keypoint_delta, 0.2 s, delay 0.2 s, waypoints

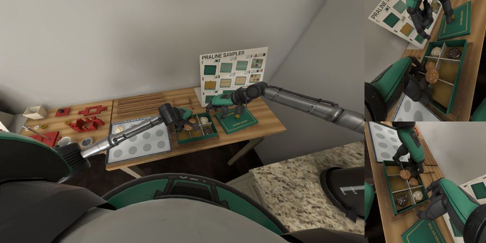R 161 484 367, -2 100 -4, -83 0 56, 37, tips 15 11 125, 15 82 126, 6 43 74, -10 40 66, -21 39 59. L 15 531 339, 0 100 0, -50 0 -87, 35, tips 15 -13 111, 15 -81 112, 6 -43 74, -10 -40 66, -22 -41 58. Base. Head 8 56. Camera 610, 0 83 56, 100 0 0

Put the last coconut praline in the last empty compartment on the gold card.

R424515484496501489488499495t500500500i500500500m500500499r500500500l500500500 L441500501512499488484501508t500500500i500500500m500500500r500500500l501500500 B500500500
